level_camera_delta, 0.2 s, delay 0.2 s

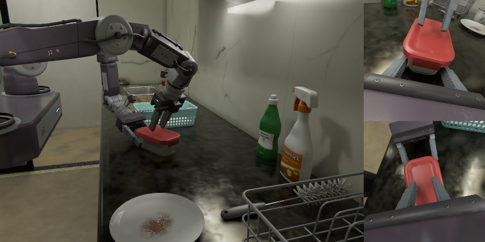R -85 284 888, -36 87 34, 69 0 72, 38. L -126 357 924, 65 44 -62, -69 -1 -72, 77. Camera 377, 0 29 96, 100 -2 0

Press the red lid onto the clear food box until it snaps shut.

R500508500 L500500500500500500497
